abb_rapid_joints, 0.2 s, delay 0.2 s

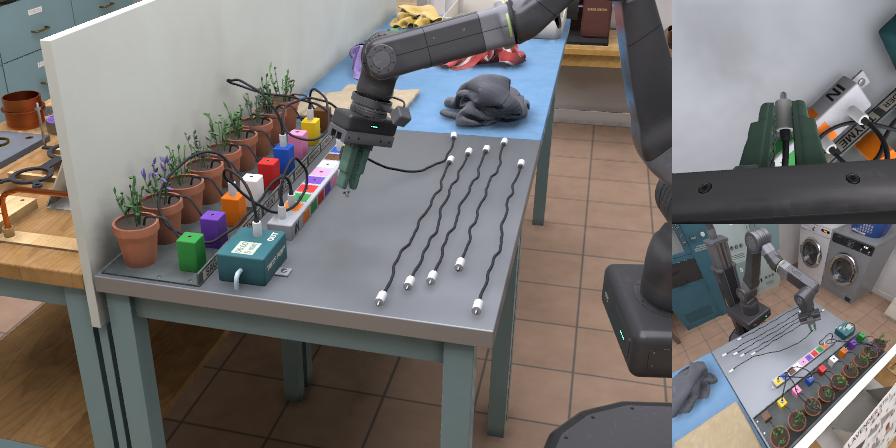R joints -2 32 72 10 59 46, 648 -14 88, 29 16 -94, 70 64 32, 12. Torso joints 281. Base. Camera 535 1300 640, 9 -90 -43, -100 -9 -3
MoveAbsJ [-1.6,32.5,72.2,10.4,58.6,45.6], vmax, fine, tool0;
g_MoveTo 12.3;
Set_torso [280.8];
Set_base [0.0,0.0,0.0];

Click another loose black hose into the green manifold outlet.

MoveAbsJ [-1.6,31.9,74.2,1.4,50.6,36.9], vmax, fine, tool0;
g_MoveTo 0.3;
